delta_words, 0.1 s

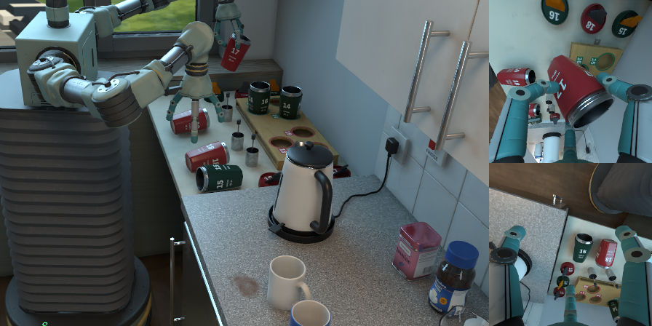R -89 703 1383, 0 100 0, -5 0 100, 142, tips 0 -82 147, 71 41 147, -71 41 147. L -1 703 2066, 19 97 -15, 58 1 81, 72, tips 0 53 146, 23 -14 144, -44 -27 147. Base. Camera 1827, 3 51 86, 100 -6 0

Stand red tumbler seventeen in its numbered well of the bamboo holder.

R right 0 L right 73 up 5 near 12 tipaway 1 cw 6 tipright 13 close 15t499470494i501499501m528538485 B500500500
